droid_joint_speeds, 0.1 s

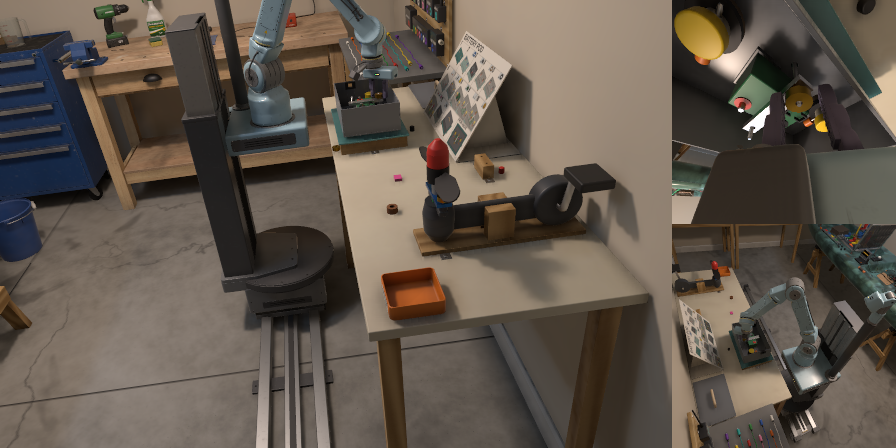R joints 46 22 22 122 -25 45 -82, 419 -192 952, 0 0 -100, 83 -56 0, 33. Torso joints 500. Base. Camera 226 -1924 1539, 1 85 -52, 99 -7 -11

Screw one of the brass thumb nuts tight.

[0.15, 0.02, 0.16, 0.00, -0.12, 0.02, -0.74, 0.55, 0.000, 0.000, 0.000, 0.00]
